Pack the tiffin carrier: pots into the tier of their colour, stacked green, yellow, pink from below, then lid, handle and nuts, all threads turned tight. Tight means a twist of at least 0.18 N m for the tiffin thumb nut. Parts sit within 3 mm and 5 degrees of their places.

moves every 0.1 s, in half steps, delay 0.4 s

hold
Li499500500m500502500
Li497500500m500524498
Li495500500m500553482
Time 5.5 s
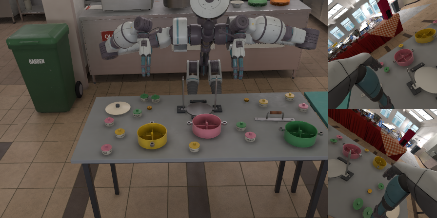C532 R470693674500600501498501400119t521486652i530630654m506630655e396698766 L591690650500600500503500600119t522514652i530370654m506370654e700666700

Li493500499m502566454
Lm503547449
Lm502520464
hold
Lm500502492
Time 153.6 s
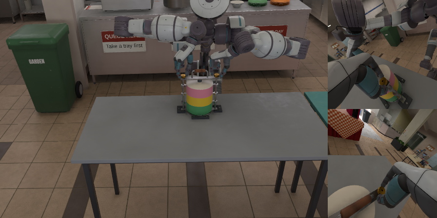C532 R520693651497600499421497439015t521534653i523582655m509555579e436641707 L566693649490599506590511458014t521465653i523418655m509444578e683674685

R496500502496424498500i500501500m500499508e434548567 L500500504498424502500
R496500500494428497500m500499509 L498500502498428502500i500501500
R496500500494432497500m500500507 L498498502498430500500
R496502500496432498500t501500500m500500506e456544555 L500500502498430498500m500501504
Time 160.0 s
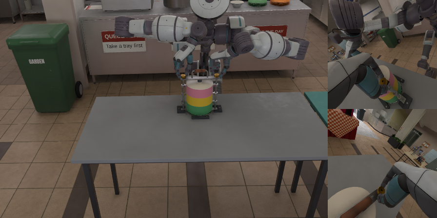C532 R519693651497600498415497447012t521536653i523580654m509556579e437641706 L566693649490599506586511449012t522464652i523420655m509444578e681674684

R502500498502490500500t500499500i500501500 L502500498500492500500t501500500i500499500
R502500498502484500500 L502500498500486500500t500501500
R502500500500466500500t500499500 L502500500500466500500
R500500500498444500500i500500499e453516539 L502500502500444500500t500501500i500500499e560482539
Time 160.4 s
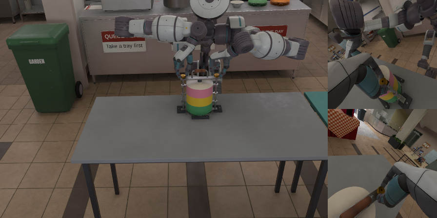C532 R519693651497600498416496446012t522536653i523580654m509556579e437641707 L566693649491599506586511450012t522464652i523420655m509444578e681674684

R498498504498428502500t500498500i500501500 L504500504500428502500t500502500i500499500
R498498504496420502500 L503498506498418502500e570462560
R498500502496420500500 L501498506498418500500t500501500
R496500502496424498500e434546569 L500498504500422500500e537444546
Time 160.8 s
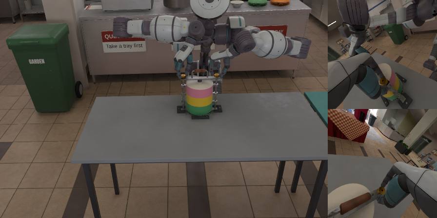C532 R520693651497600498428497430015t521534653i523582654m509556579e434643709 L566694648490599504594511468015t522465653i523417655m509444578e685673687

R496502500496426498500 L500500502500426500500i499502499
R496500500496428498500 L500500504498428500500i500501500m500500501
R496500500496430498500e456546555 L498500504498428500500t500501500i500499500m500501505
R496500500496430496500 L498500502498428498500e477482485
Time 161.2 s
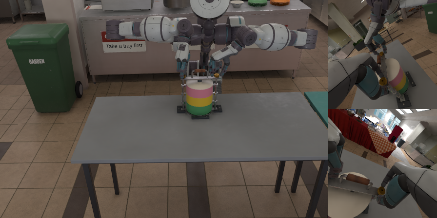C532 R520693651497600495478495403017t521532653i523584654m509556579e421650720 L567693649490600498596510525017t522467652i523415655m509444578e697665698

R496502500498428496500 L498500500500428498500
R496504498498426496500m500500501e481528528 L498502498500426498500
R496502498498424496500 L498498500500424496500m500500502
R496498498500424496500 L496498504500424496500m500501505
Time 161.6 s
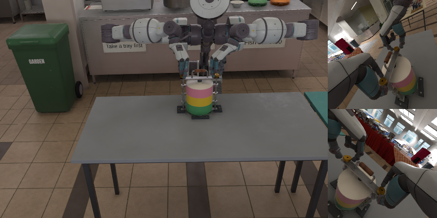C532 R520693651501600492530492405017t521532653i523584654m509556579e410659733 L566693650493600494570509571017t522467652i523415655m509445581e700654703

R496500498500424496500m500499502 L496500502502424496500t500501501m500501507
R498502496502424496500 L498500498502422496500m500500506
R499502494502420498500e528518445 L498502498504418496500m500500503e403454463
R501502494502412498500 L498500500504410498500m500500503
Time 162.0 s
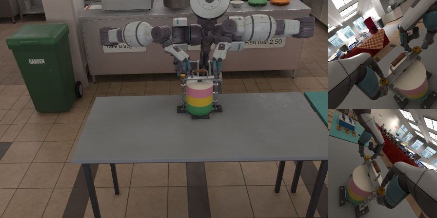C532 R519693651507600493576491435017t521532653i523584654m509556579e406665738 L566693650497600493522507597017t522468652i523415655m509445584e690648697

R500500496502410498500e554510413 L498500500504406498500e394442478
R502502496502424500500i500498499 L498500500502416496500e406436492
R502500498502448500500 L498496500500436496500e428446500
R502498500502474502500 L498498502500466498500
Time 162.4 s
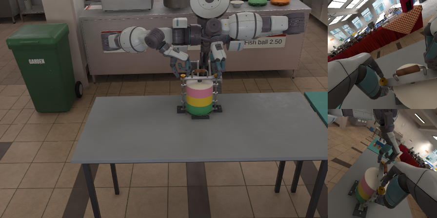C532 R519693650511599499599489489017t521532653i523585655m509555581e410670730 L566693650501600496464504593018t521469653i523415655m509446591e673639689

R500498502502492502500i500498500 L500498502
hold
Ri500497500
R500502498t500502500i499502500m500499512 Lt500497500i500502500
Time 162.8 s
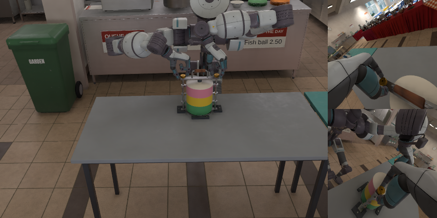C532 R519693650512599505592488536017t521532653i523584654m509555581e419672715 L566693650502600498421503561018t521469653i523415655m509446593e655628686

R502502498500502500500t500504500 L500500500500502498500t500494500i500505500
R502502500500504500500i500502500 L500500500500504500500
R502500502500506500500t500499500 L500500500500506500500t500499500i500501500
R500498502500510500500t501503499i501495499m500501499 L500500500500510500500t500495498i501506498m500500499
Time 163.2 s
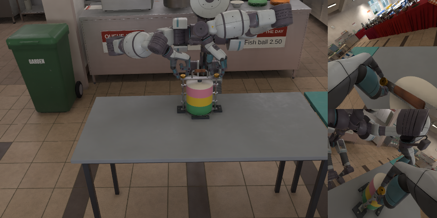C532 R519693650511599505592488537016t521532653i523583654m509555582e420672714 L566693650503600498420503560018t521469653i523415655m509446593e653627686

R500500500500514500500t501509498i501489498m500500496 L500500500500514500500t501489497i502512497m500500496
R500500500500520500500t502515496i502485496 L500500502500520500500t501485496i502515496e517498508
R500500502500534500500m500500496 L500500500498534500500i502515496m500500496
R498500502500552500500t501514496m500500496e464490552 L500500502498552500500t501485496i502516496m500500496
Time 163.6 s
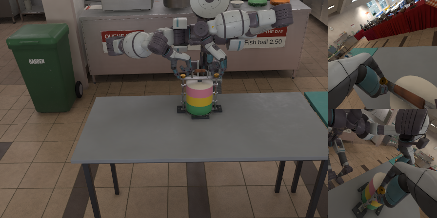C532 R520693650511599505593488534015t521534653i523586654m509554593e420672714 L566693650503600498422504562013t521465654i523418655m509446593e654628686

R498500504500570500500m500500496 L502498502498570500500m500500496e574518522
R500500504498584500500t501513497m500500496 L502498500496584500500m500500496
R500498504498584500500i502488498m500500496 L502500500496584502500m500500496e595538533
R502498502498578500500 L502500500496578502500
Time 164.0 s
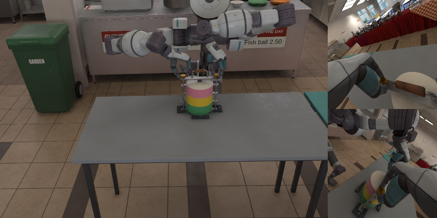C532 R520693650511599503598489513010t521537652i523581653m509554588e417672719 L566694650503600497437504578010t521463653i523419654m509446588e658628688

R502500502498574500500i502487497m500500496 L502500500498576502500t502487497i502514496m500500496
R502500502500574502500t503515496m500501497e493472523 L502500500498574504500e583554533
R502500502500574502500 L502500498497574506500t502488497i502513496m500499498
R502500502500574502500e510486485 L502500498500574504500m500498499
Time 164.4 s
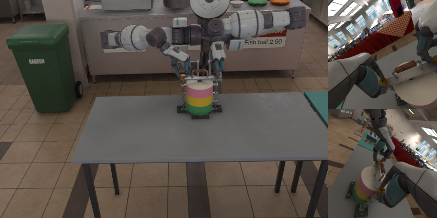C532 R519693651509600497589490456010t520537652i524581654m509554583e408668733 L566693650502600493491507599010t521463653i523419655m509446583e675633693

R502500500502572502500e518496464 L502500498500572504500t502489497
R500500500502572502500 L500500498500570504500t502487497i502515496
R502500500502572502500 L500498498502570504500t502486496i503516496
R504500500504572502500 L500498498502572504500t502485496e511550493
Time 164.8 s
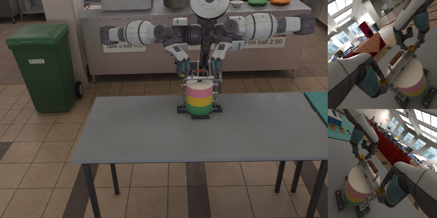C532 R519693651505600493553491416010t520537652i524581654m509555579e406663738 L566694650497600492546509589010t521463653i523419655m509445579e692644700

R502500498504570502500 L500500496502572504500t502486496
R502500498504570502500e560454434 L500500498502572504500
R502500498506576503500 L498500498502576502500t502487497i501514496
R502500498506584503500 L498500498502582502500e451544450
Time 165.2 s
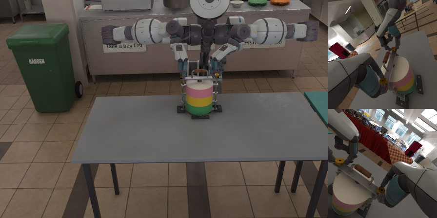C532 R519693651502600493502493400010t520537653i524581654m509555579e411661730 L566693650492600495584509553011t521463653i523419655m509444579e699655702

R502500498506584503500t504515496i501488497m500501499e576458432 L496500498502586502500
R502498498504570502500e563450455 L496500498500578500500t502489497i502512496
R500500498504552502500e551446475 L496500500500564498500i502512497
R500498500502530502500 L498500502500536498500t501489497i502511497
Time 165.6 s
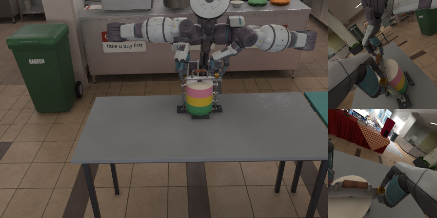C532 R519693651499600496450496414011t520537653i524581654m509555579e423652716 L566694649489599500599511501011t521463653i523419655m509444579e696667696

L498498502500512498500t501486496i502514496
Lt501485496i502515496
hold
Rt503511497i501491498 L500500500t501489497i502511497
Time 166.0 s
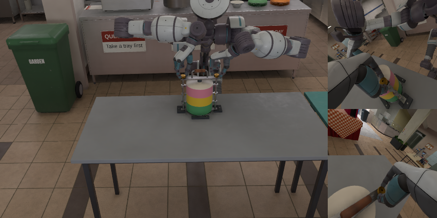C532 R519693651497600499416497445011t521537653i523580654m509556579e436642707 L566694649490599506587512451012t522464653i523420655m509444579e683672686

R500500500502498500500t501503499i500498499 L502500500t500497499i500503499
R500500500500494498500t500499500i500501500 L502500500500496500500t500501500i500499500
R500500500500490498500e491496511 L502500500500492500500
R500500502500482500500i500501500 L502500500500482500500t500501500i500499500
R500500502500462502500t500499500i500501500 L504500500500462500500t500501500
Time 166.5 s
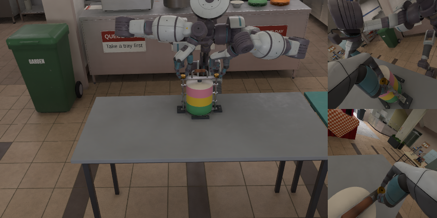C532 R519693651496600499415496447011t521537653i523581654m509556579e438641706 L566694649490599506586511450012t522464653i523420655m509444579e681673684

R500500500498444502500 L504500502500442500500t500503500i499498500
R498500502496430500500e438528553 L504500504500428500500e567470550
R498498504496422500500 L502500504500422500500i500500499
R496498504496422500500 L500498504498422502500e552450554
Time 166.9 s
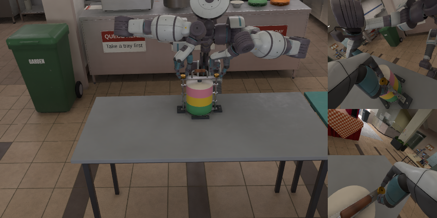C532 R519693651497600499420497440014t521535653i523582654m509556579e436641708 L566694649490599505589511456014t522465653i523417655m509444579e683672686

R496500502496426500500e434550565 L500500504498426502500
R498500500496430498500i500499500 L500500504498428500500
R498500498496430498500e449542561 L500498502498430500500
R496502500496430496500 L500500502500430498500m500501503e493454509
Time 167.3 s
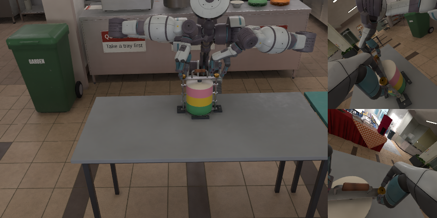C532 R520693651497600497458495409015t521534653i523583654m509556578e424647718 L567694649490599501599510504018t522468653i522415655m509444579e695667695

R496500500496430496500 L498500502500428498500t500501500m500501507e479486486
R496500498496430496500 L496500502498428498500m500500507e466514464
R498502498498428496500 L498500500500426498500i500500501m500501505e453506456
R496500498500428496500 L498500498500426498500m500500502
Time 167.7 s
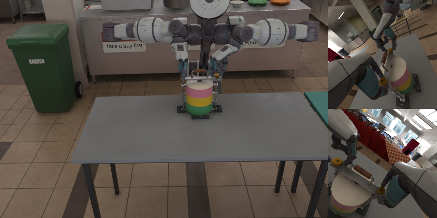C532 R520693651499600494511494401015t521534653i523583654m509556578e412656730 L566694650491599495583510554018t522468653i523415654m509444579e700655703

R496500498500426496500 L496500500500426496500m499501504
R496500498500426496500 L496500502502424496500m499501504e420446463
R496502498500426496500 L498500500502424496500m500501504
R498502496502422496500i500498500e526518449 L498500498502420496500m500500503
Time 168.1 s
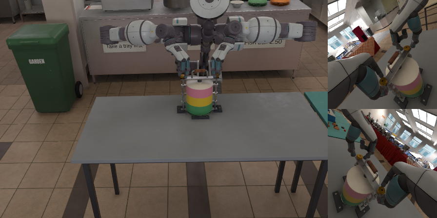C532 R520693651505600493559491420015t521534653i523583654m509556578e407663738 L566693650495600493544508589018t522469653i523415654m509445586e694654698

R501502494502412498500i500497499 L498500500504412496500e396456462
R501500494502408500500 L496500500504406496500e392428480
R500500496502422500500 L496500500504414498500e401406503
R502500498502442500500 L498496500502430498500e423432506
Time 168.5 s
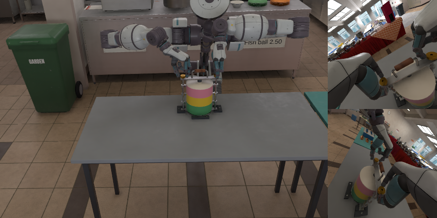C532 R519693651510599496592490463016t521534653i523584654m509556578e408669734 L566693650499600494490506599018t522469653i523415655m508446591e679645690

R502500502502468502500 L502494502500460498500
hold
Ri500497500 L500500500500498498500
hold
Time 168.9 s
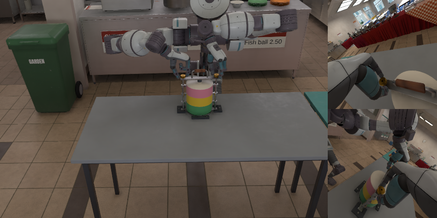C532 R519693650512599503596488524016t521534653i523584654m509556578e417671718 L566694650501600498432502573018t522469653i523415655m508446592e659631686

Ri500503501m499498514 Lt500499501i500503500
R500500500500502500500i500502500 L500500500500502500500t500496501i501506500
Rt501505499i501496499m500499510 L500500500500504500500
R502500500500506500500t501511498i501488498m500501499 L500500500500506500500t500498499i500503499
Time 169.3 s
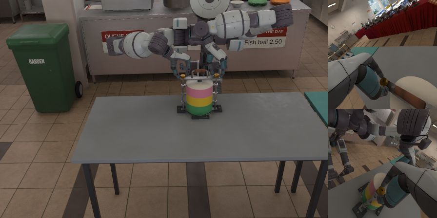C532 R519693650510599505592488537015t521534653i523583654m509556578e420672714 L566693650502600499420503559018t522469653i523415655m508446592e653628686

R500500500500510500500t502515496i502485496m500500496 L500500500500510500500t500495498i501507498m500500499
R500498500500514500500i502487497m500500496 L498500500500514500500t500492497i501510497m500501496
R500500500500518500500t502515496i502486496m500500496 L498500500498518500500t501487497i502514496
R498500502500532500500i501487497m500500496 L500498500498532500500t501486497i502516496m500500496
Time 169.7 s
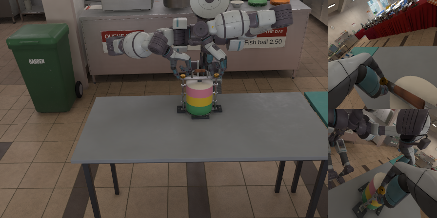C532 R519693650510599505592489536014t521535653i523584654m508554591e420671714 L566693650503600499420503561014t522466654i523418656m508446592e653628686

R498498502500548498500m500500496e466492549 L500498502498548500500i503516496m500500496e545504515
R500500504500566500500i502487497m500500496 L502498502498566500500t502486496m500500496
R500500504498582500500 L502498502496582500500t502488497i502514496m500500496e589528528
R500498504498586500500m500501497 L502500500496586500500m500500496
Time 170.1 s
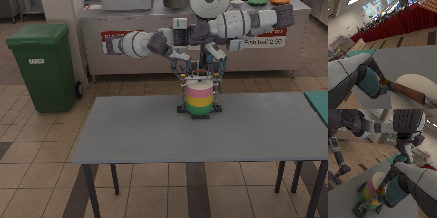C532 R520693650510599504596489527011t521536652i524581654m508554587e418672716 L566694650503600498427504568011t521464653i523419655m509447589e656629687

R500500504498580500500e471478559 L502498500496580502500e593544532
R502500502498574500500 L502500500498574504500t502488497i502515496m500500497
R502498502500572502500 L502500500498572504500e583552533
R502500502500574502500 L502498498498574504500m500499498
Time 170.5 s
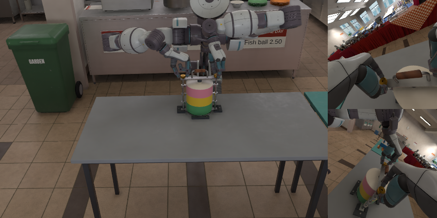C532 R519693650510599500597490480011t520537652i523581654m509554582e410669729 L566694650503600495467505594010t521464653i524419655m509446584e669632691

R502500502500574502500 L502498498498574504500e569554532
R502500502500572502500e517492470 L502500498500572504500i502514496m500498499
R502500500502572502500 L502500498502572504500
R502500500504572502500 L500498498501572506500
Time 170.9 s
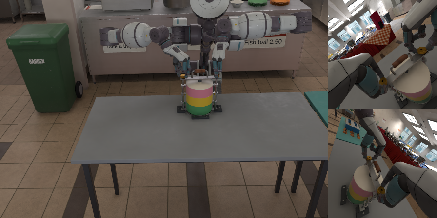C532 R519694650507600495571491430011t520537652i523581654m509555580e406665738 L566694650500600492523508597010t521464653i523419655m509446581e687642697

R502498500504570502500t504515496m500501499 L502498498501570506500t501489497m500500499
R502500498504570502500 L502500498502570504500t502489497e500548486
R502500500504572502500 L500500498502572502500
R502500500506576503500e568452429 L498498496502576502500t502488497i503515496
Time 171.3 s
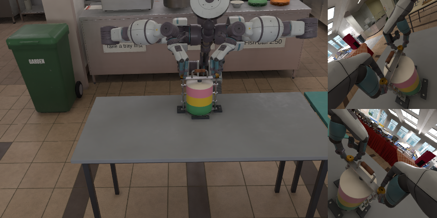C532 R519694651503600493525492403011t520537652i524581654m509555580e409662733 L566694650495600493571509570011t521464653i523419655m509444579e698652702

R502500498506580503500 L498500496502582502500t502487497i503516496
R502500498506584503500e578458430 L498500498502584502500i502516495e437542447
R502500498506574503500e568454447 L498500498502578500500
R502498498504556502500e554450470 L498498498502568498500t502488497i502515496
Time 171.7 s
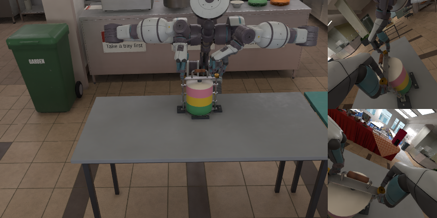C532 R519694651500600495472495404012t520537652i524581654m509556579e419655721 L566694649490599497596510525011t521464653i523419655m509444578e699663699

R500498500502532502500 L498498500502542498500
R500498500502512502500t505515496e517482494
L500498502500502498500t500490498i502512497
Lt500495499i501508498
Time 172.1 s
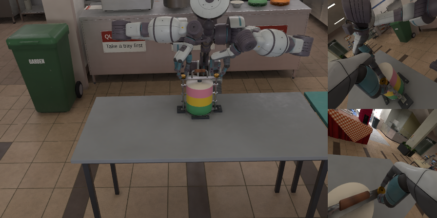C532 R519694651498600498424497435012t520536653i524581654m509556579e433645708 L566694649489599504594512467011t522464653i523420655m509444578e687672688

R500500500502500500500 L500500500t500497499i501506498m500500501
hold
Lm500500502
L502498498t501494499m500500501
